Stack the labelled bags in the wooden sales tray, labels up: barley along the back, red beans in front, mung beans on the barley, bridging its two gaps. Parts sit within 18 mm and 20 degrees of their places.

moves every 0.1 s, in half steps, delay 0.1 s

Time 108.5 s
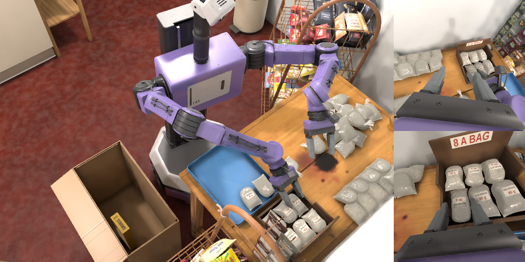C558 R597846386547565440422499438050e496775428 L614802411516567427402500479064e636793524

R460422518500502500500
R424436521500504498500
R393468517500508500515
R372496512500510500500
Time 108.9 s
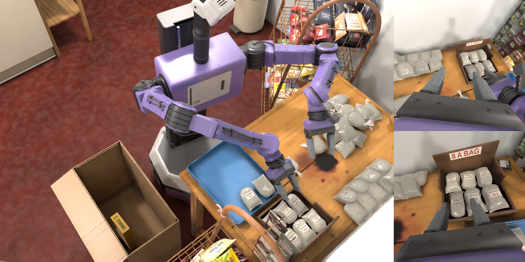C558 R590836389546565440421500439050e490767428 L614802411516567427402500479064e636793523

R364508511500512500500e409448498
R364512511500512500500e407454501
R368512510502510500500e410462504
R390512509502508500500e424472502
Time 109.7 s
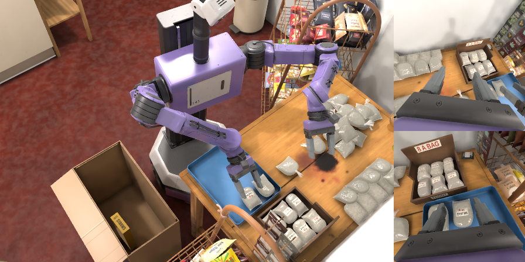C558 R555837391541565436416500446065e463754428 L614802411516567427402500479064e636793524

R498502500500502500500
hold
hold
hold
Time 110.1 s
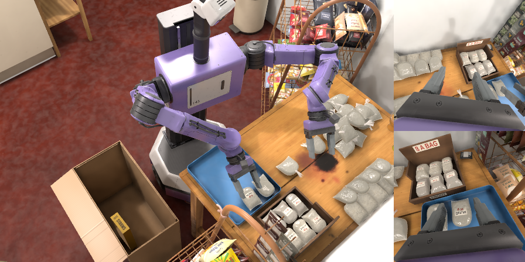C558 R555838391540565436415500447065e463754428 L614802411516567428402500479064e636793523

R500514498
R501530496500498500500
R501548496
R503556495
R504552497500498500500
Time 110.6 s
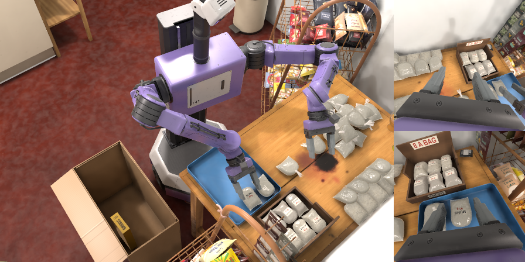C558 R555842391541565436416500446065e465756427 L614802411516567427402500479064e636793523

R502544498
R500528500
hold
hold
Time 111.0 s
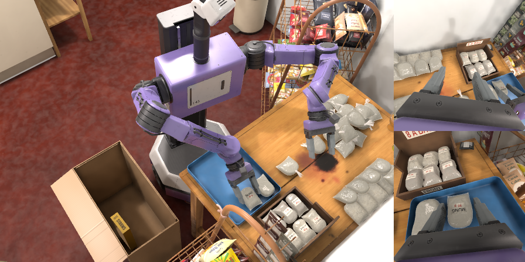C558 R555849390541565436416500446065e468760424 L614802411516567428402500479064e636793523

R500500500500500500471
hold
hold
hold
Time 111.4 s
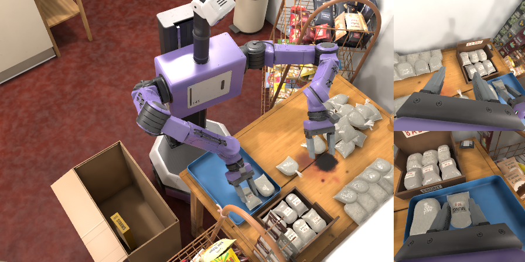C558 R555850391541565436416500446039e468761424 L614802411516567427402500479064e636793523

R500496500
R500480500
R500458500
R500422500
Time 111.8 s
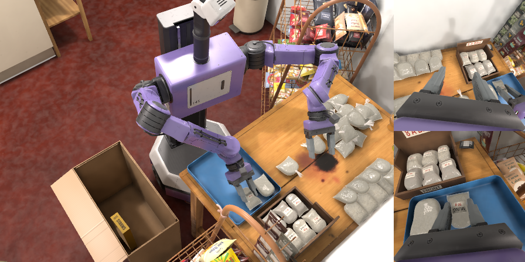C558 R555849391541565436416500446038e467760424 L614802411516567428402500479064e636793523

R500396500e462452535
R500394500
R500414502
R500448500
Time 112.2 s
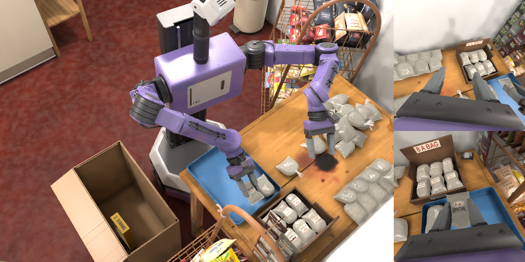C558 R555835390541565436416500446038e462754429 L614802411516567427402500479064e636793523

hold
hold
hold
hold
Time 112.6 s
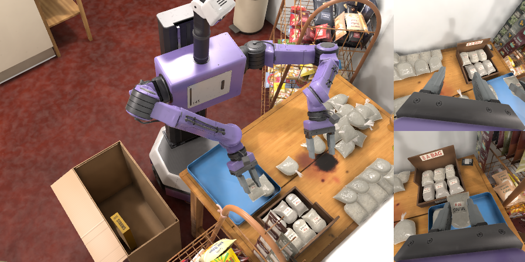C558 R555829390541565436416500446038e460751431 L614802411516567428402500479064e636793524

R516500496
R537498489498498498500
R569498476498496498500
R596496467496494499500
R616496460495492497500
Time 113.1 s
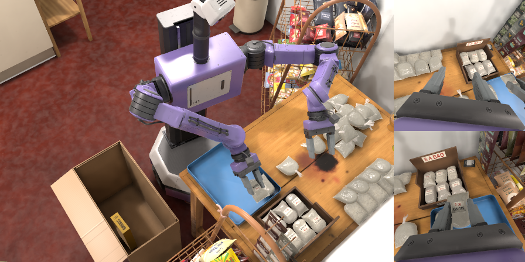C558 R560828389542565436416500445038e464753430 L614802411516567428402501479064e636793523

R624496459495490497500
R625496458495490497500
R627496456495490497500
R624498451495492495500
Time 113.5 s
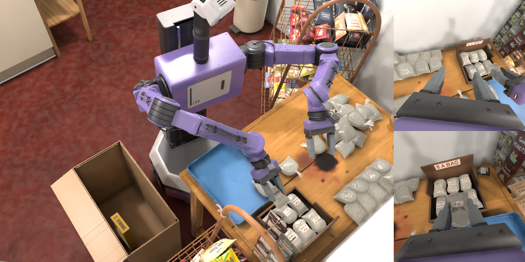C558 R580828382545563437419500441038e478760428 L614802411516567428402500479064e636793523

R619504443495494495500
R608514431
R590526421498496498500
R565542430498498498500
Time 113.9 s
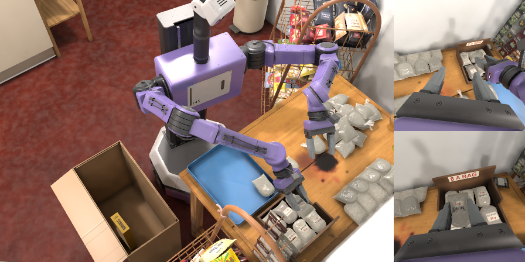C558 R599829373549561437421500439038e494773427 L614802411516567428402500479064e636793523

R542554450
R520556473
R508546487498500498514
R501528496
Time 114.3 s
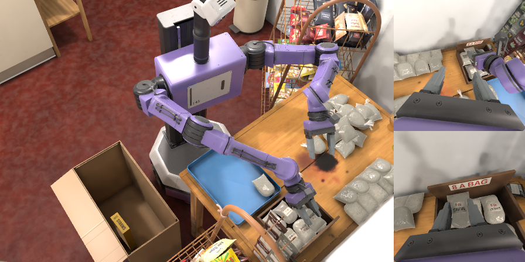C558 R608837364549561438422500438038e504790429 L614802411516567428402500479064e636793523

R500514498
hold
hold
hold
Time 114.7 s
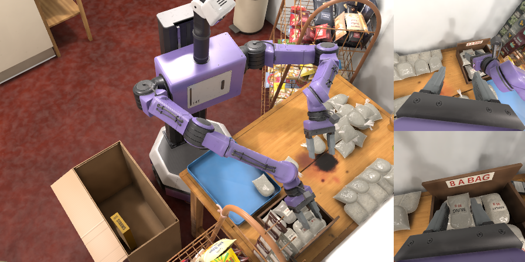C558 R609840363550560437422500438052e505792429 L614802411516567427402500479064e636793524

hold
R500480500
R496460503
R484434516
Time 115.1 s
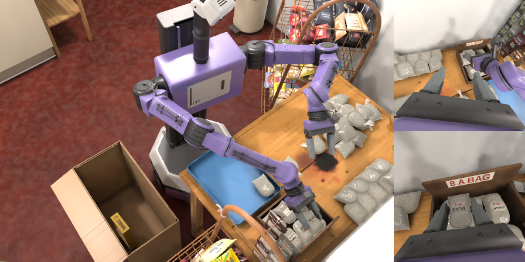C558 R609840363550560437422500438052e505792429 L614802411516567428402500479064e636793524

R466426535502500502500
R442446561e434392489
R422480579505500503512e423390495
R408510591507500505500e419398499
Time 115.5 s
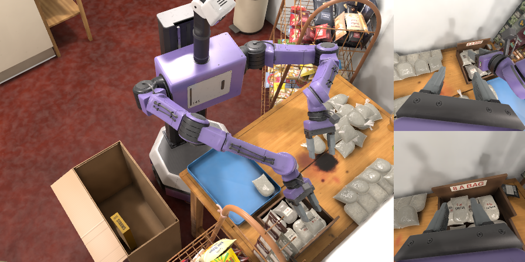C558 R605829368550560437422500438052e499780428 L614802411516567427402500479064e636793524

R402524594509500507500e422414505
R400528595509500507500
R400530597507500507500
R400528597507500507500
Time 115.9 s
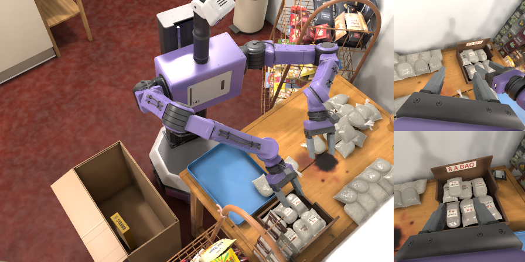C558 R589831383548564440422500438064e486765428 L614802411516567427402500479064e636793523

R404528592507500505500
R420524578507502505500
R439520559
R466512535
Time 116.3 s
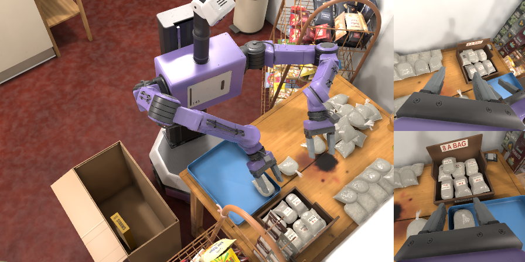C558 R574835397547567442422500438064e475757430 L614802411516567427402500479064e636794523

R484506516502500502500
hold
hold
hold
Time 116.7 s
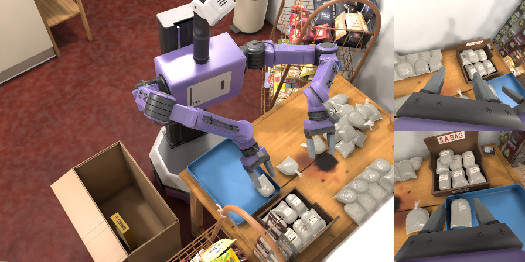C558 R569837402546568442422500438064e473755430 L614802411516567427402500479064e636794523

R507512491
R516526482500500500497
R519546477
R519556477e535530487
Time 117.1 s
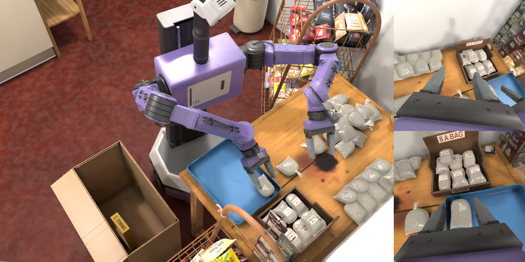C558 R570838401546568443422500438062e474756429 L614802411516567427402500479064e636793523

R512556484
R507546491
R502528498
R500514500
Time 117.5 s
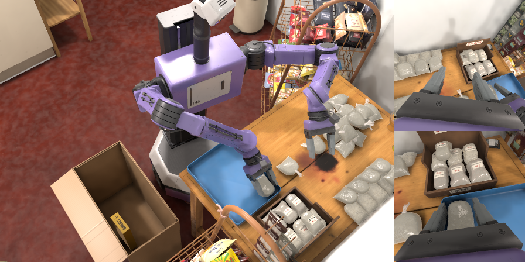C558 R573847398546568443422500438061e479761427 L614802411516567428402500479064e636793523

hold
R500502500500500500473
R500500500
hold
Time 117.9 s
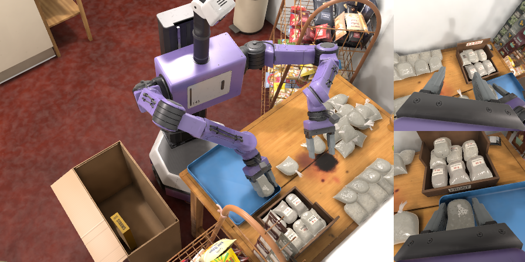C558 R573849398546568443422500438045e480762427 L614802411516567427402500479064e636793523

hold
R500498500
R500486500
R500466500
R500436500
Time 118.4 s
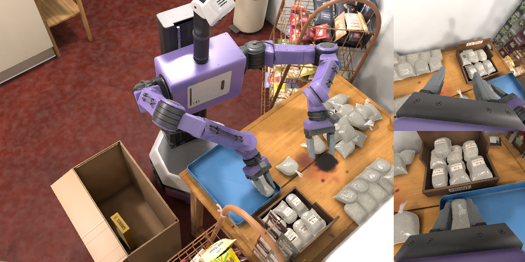C558 R573849398546568443422500438036e480762427 L614802411516567428402500479064e636793523

R500412500
R498412500
R500428500
R500458500
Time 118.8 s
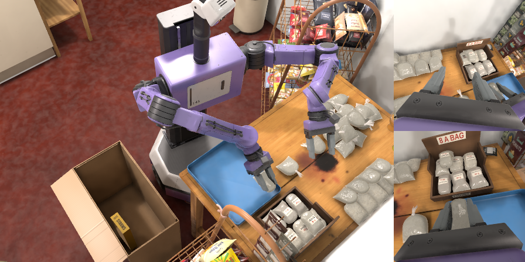C558 R573837398546568443422500438036e475757429 L614802411516567427402500479064e636793523

hold
hold
R500498500
hold
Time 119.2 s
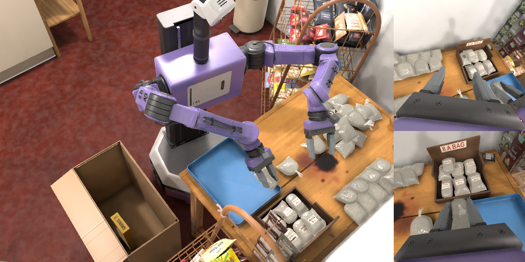C558 R573831398546568443422500438036e473755430 L614802411516567428402500479064e636793523

hold
R498496500506502497500
R496490503511504490500 L498500500500500502500
R493482505520510483500 L492498503499498508500
R491476505525512476500 L482494504500494514500
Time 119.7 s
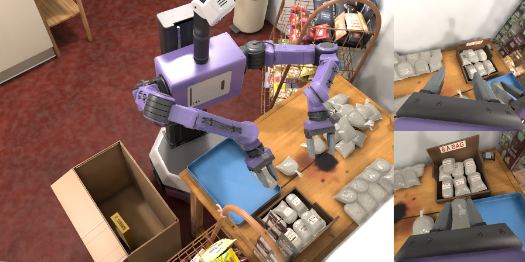C558 R573831398547569444421504439036e472755430 L614802411516567428402500479064e636793523

R489472506530514472500e451508479 L469490508500490526500
R489470506532516469500 L457486512499486536500e499504492
R489470508534516469500 L449486513498484543500e501512494
R491468507534516469500 L448486515498482547500e501512496
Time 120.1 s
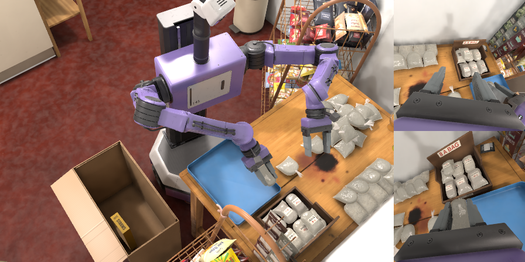C558 R571826399553570452419527448036e465757426 L609800412509569428405485473064e636793523

R491468507534516469500 L448484515498482547500
R489468508534516469500 L448484515500482546500
R489468506534516469500 L445482514500484546500
R489466506534516469500 L445482514500484546503
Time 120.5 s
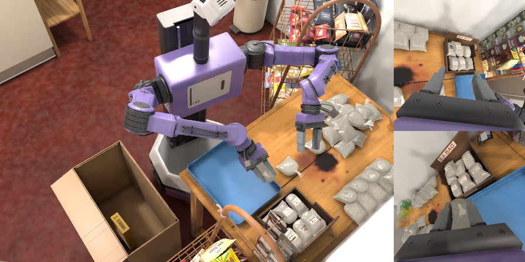C558 R570821400561568460421550464036e456760423 L601798414499569428415461464064e636795522

R489468506534516469500 L447482513498482547500
R491466505534516469500 L447482513498482547500
R491466505534516469500 L448482515498482547500
R491466505534516469500 L447482513498482547500
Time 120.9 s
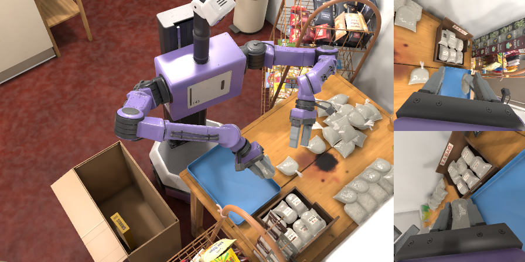C558 R568816401570564467429569482036e448764420 L592795417488567426433440457067e636796522

R489466506532516469500 L445482514501482548500
R489466506532516469500 L447480513499484549500
R489466506532516469500 L447480513498484547500
R488466504534516469500 L449480513498482547500
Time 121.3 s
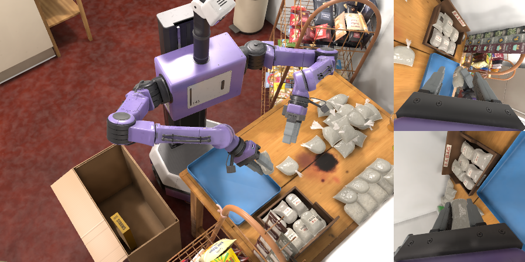C558 R566810402577556471442581503036e441768418 L583792419478561424457424451067e636798522

R490464503534516467500 L447480513500482546500
R488464504534516467500 L447480513500482546500
R488464504534516467500 L447480513498484547500
R488466504534514469500 L449480511498484547500e500506500
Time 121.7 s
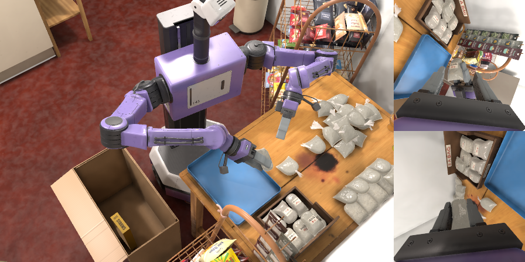C558 R564804402584547474459588524036e435773417 L574789421470554421483416448067e636800521

R488464504532514469500 L446488501498484547500e499504494
R488466504532514471500 L443496486500484542500e494504475
R490470501527514474500 L444512459500488530500e491514451
R492478501522510481500 L451526438500494518500e485518435
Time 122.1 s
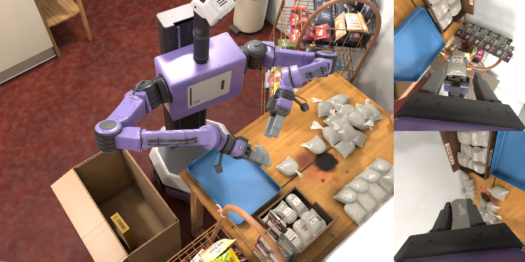C558 R562798403589537474477587544036e430778417 L565787421465545418510415449067e636801520

R496488501513506488500 L462532433e483514438
L472532441
L483520464
R500498502
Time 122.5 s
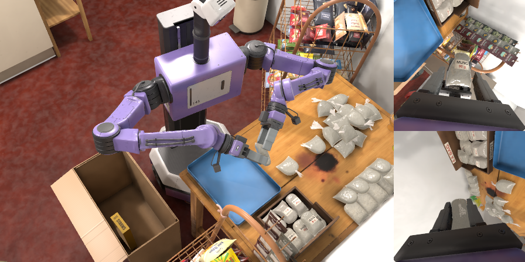C558 R562796403591532473485585551036e428781417 L559792410464544417515416449067e633803510

hold
hold
hold
L500500500500500500468
hold
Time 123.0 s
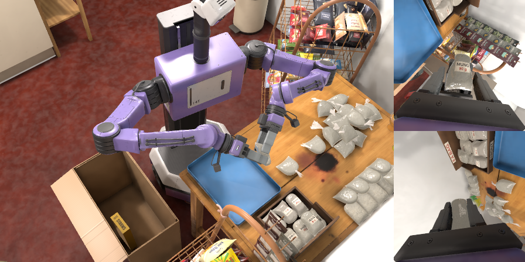C558 R562796403591532473485585551036e428781417 L559792409464543417515415449064e633803508

hold
hold
R500500500500500500523
hold
hold
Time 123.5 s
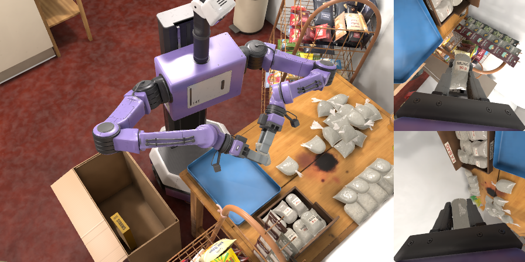C558 R562796403591532473484585551035e428781417 L559792409464543417515415449037e633803508

hold
R488496504
R471490510 L500498500
R442478518498498502500 L501502496499500496500
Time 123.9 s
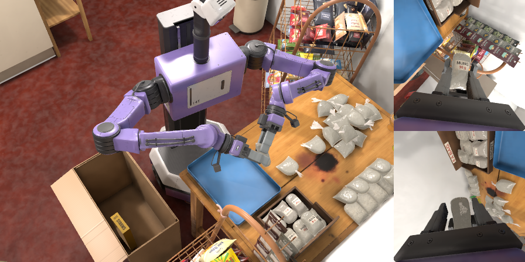C558 R562796403591532473484585551058e428781417 L559792409464544417515415449036e633803508

R411464524495498507500 L505508491501500490500
R404460523488494514500 L511518480503502479500
R423466515479492523500 L518528469508504467500
R454476502472488532500 L523538461510506458500
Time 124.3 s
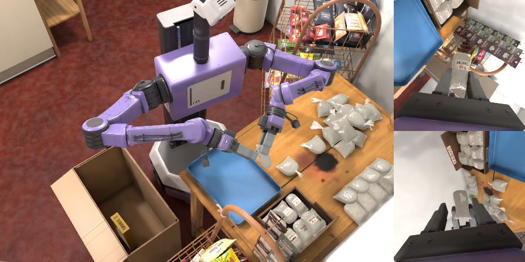C558 R549792406590534473482586548058e416781422 L559794408466546418511415448036e632802507

R475482493469488537500 L528542456512506454500
R483484490467488539500 L530544455512506452500
R483484492467488537500 L530542457512506452500
R481482493467488537503 L528540458512506452500
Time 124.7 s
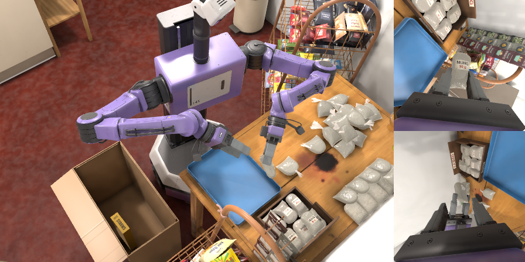C558 R543788406584546472463587532058e414778426 L564800401476558422489419443036e630797502

R483482490467488537500 L528540456512506452500
R482482488467488537500 L530540455511506450500
R482482488467488537500 L530540455511506450500
R482482488469488537500 L530540455511506450500
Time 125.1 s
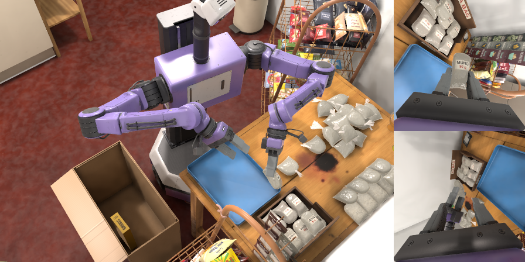C558 R540785404575557468443581512061e417772427 L568807393491568427465429439036e625792496

R482480488469488539500 L530538455512506452500
R482480488467488539500 L530538455510506452500
R482480488467488537500 L530536457510506452500
R480480489467488537500 L530538457510506452500
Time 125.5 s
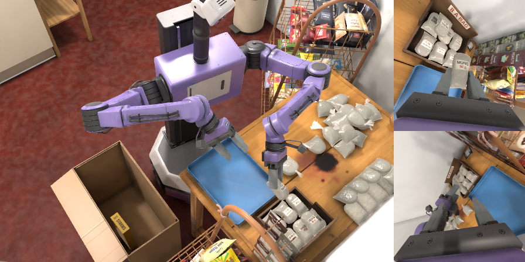C558 R537782402564566461427568494061e420766429 L573814386508573432445446436036e619787489

R480480487467488537500 L530536455512506452500
R480480487467488537500 L530536455512506452500
R482478486467488537500 L530534455511506450500
R482478488467488537503 L530534453509506450500
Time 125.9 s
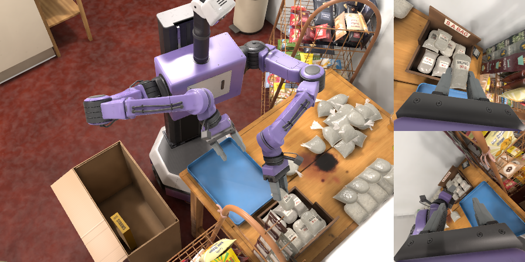C558 R534779400553570452415548476061e423760432 L578820378525573436430468436036e612784483

R482476488467488537500 L533536449509506450500
R482476486467488537500 L544538435508504458500
R482476486467488537500e516480514 L560540419508504469500
R484478488470490534500e515486508 L567546414503502481500
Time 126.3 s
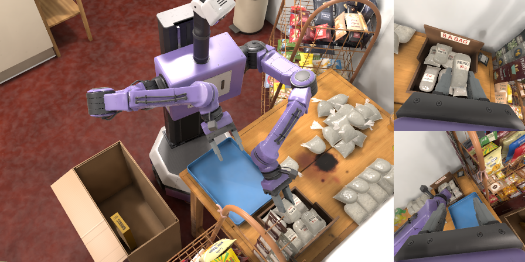C558 R531775398542570442410524463064e426755435 L584826370543567439423492437036e602783476

R487484492476492528500e512494502 L558558425
R491488493484494518500 L540564450
L521560475
L507542491498500500514
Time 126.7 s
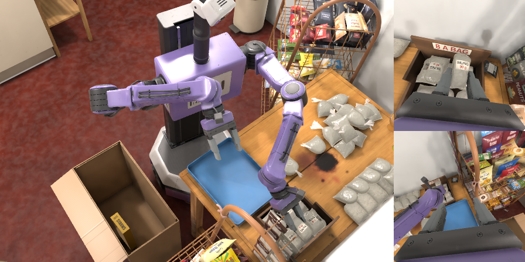C558 R529772396534567434410502456064e428753436 L594835357548565441422500437036e594792469

L502524498
L500510500500500500500
hold
hold
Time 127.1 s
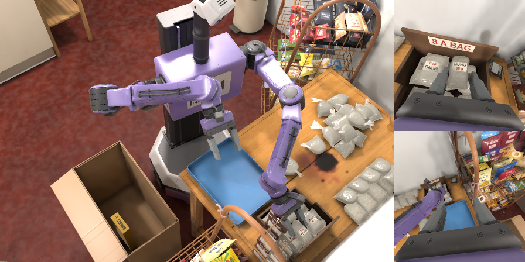C558 R528772396533567434410500456064e428753437 L595840356548564440422500437050e594795468

hold
hold
L500480500
L498458502500500500503
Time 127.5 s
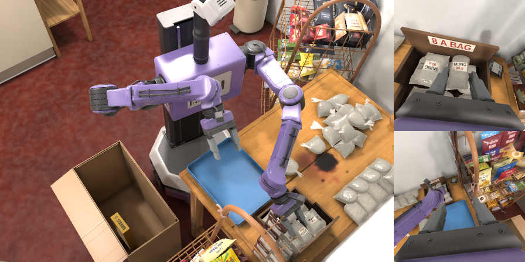C558 R528772396533567434410500456064e428753437 L595841356548564440422500437050e594795468

L487426520
L473410542500500500507
L458412574
L447430598500500500508
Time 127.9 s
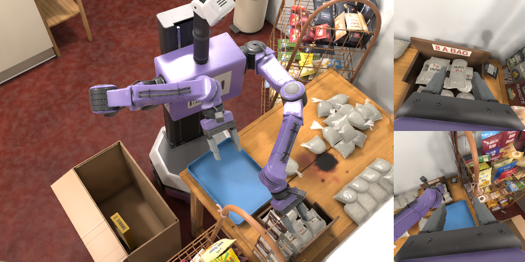C558 R528772396533567434410500456064e428753437 L593831358548564440422500438060e595790470

L439444613
L438452620500500500508
L438454622
L440458619502500500504
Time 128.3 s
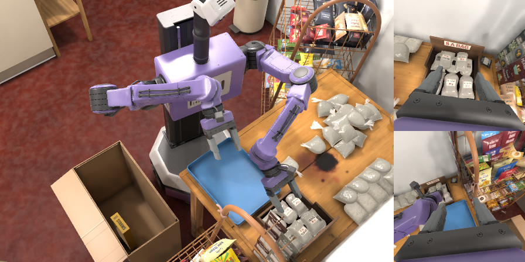C558 R528772396533567434410500456064e428753437 L584820375548564439422500438076e603778479

L449464600
L462474576
L478486545
L489494522
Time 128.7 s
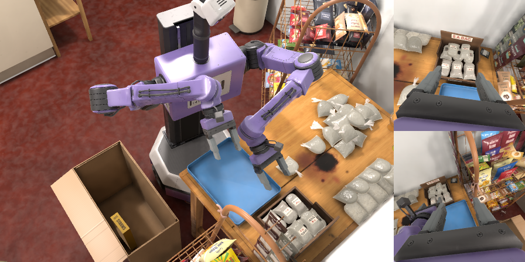C558 R528772396533567434410501456064e428753437 L575814392548564439421500438080e606769486

hold
hold
hold
hold
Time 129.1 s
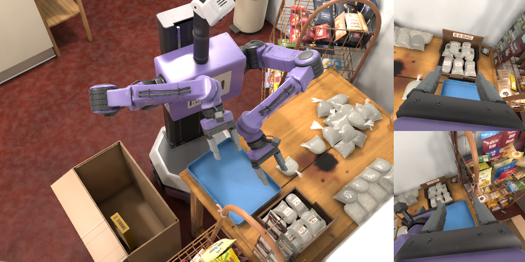C558 R528772396533567434410500456064e428753437 L574813395548564440422500438080e606768487

hold
hold
hold
hold
